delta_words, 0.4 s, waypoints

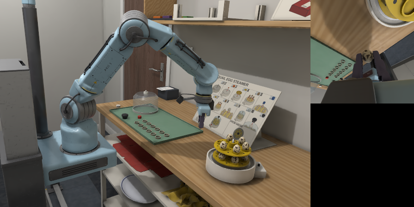R 200 366 949, 0 100 1, -5 1 -100, 24. Base. Camera 514, 1 30 96, 100 -4 0

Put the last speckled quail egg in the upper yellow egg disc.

R right 49 up 17 near 73 ccw 1 close 2 B500500500
